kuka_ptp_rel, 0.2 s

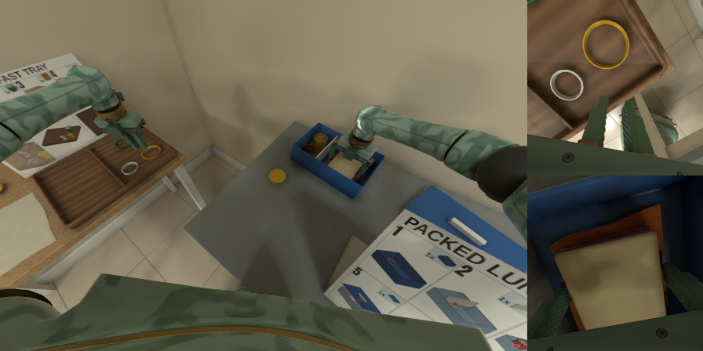R joints 84 29 -97 60 110 -85 -86, 593 -244 31, 1 -1 -100, -59 -81 0, 110. L joints 80 60 -77 67 114 -101 47, 531 490 113, 0 -1 -100, 16 -99 1, 19. Torso joints 324. Base. Head 7 54. Camera 144 9 550, 58 7 -81, 12 -99 0

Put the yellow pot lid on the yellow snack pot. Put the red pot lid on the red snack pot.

R: PTP_REL {A1 0.70, A2 0.51, A3 0.05, A4 1.05, A5 0.45, A6 -0.81, A7 0.75}
L: PTP_REL {A1 0.00, A2 0.03, A3 0.00, A4 0.06, A5 0.00, A6 0.00, A7 0.03}
